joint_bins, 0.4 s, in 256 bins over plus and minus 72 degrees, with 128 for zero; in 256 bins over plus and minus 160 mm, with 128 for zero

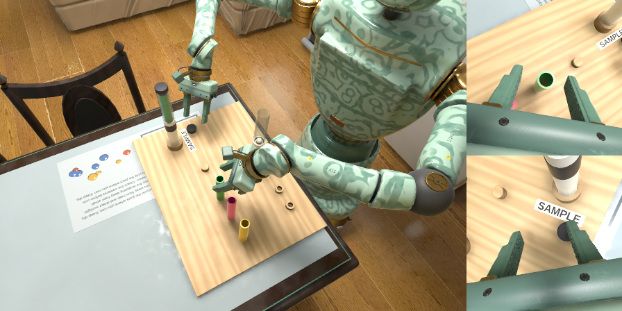R joints 95 74 -86 120 -123 67 14, 543 -295 821, 42 26 -87, 32 -94 -13, 58. L joints 105 17 -92 84 96 -56 -153, 642 -56 861, 34 -53 -77, -85 -53 -1, 56. Torso joints 173. Base. Camera 891 237 1568, -38 -39 -84, -74 68 2

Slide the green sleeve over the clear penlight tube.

118 133 124 122 131 103 105 134 127 124 127 124 130 125 128 131 128 128 128 128
